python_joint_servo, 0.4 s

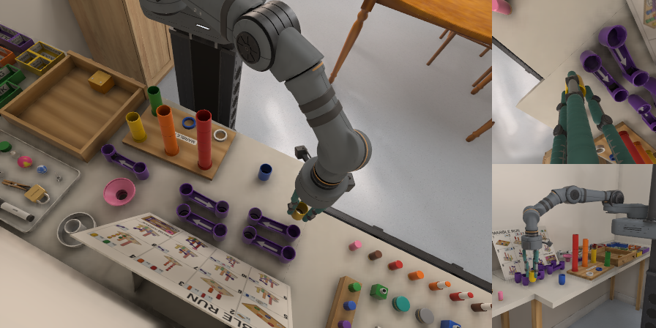R joints -15 -51 80 44 -18 65 -37, 416 502 75, 1 1 -100, 100 -7 1, 34. Torso joints 860. Base. Camera 747 394 791, -49 -9 -87, -36 93 11
arm.servo_j([-0.265, -0.891, 1.395, 0.776, -0.310, 1.126, -0.648])
arm.gripper.move(0.034)
torso.move(0.860)
base.move(0.000, 0.000, 0.000)

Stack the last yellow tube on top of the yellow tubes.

arm.servo_j([-0.080, -1.058, 1.150, 0.957, -0.332, 1.209, -0.700])
arm.gripper.move(0.030)
torso.move(0.861)
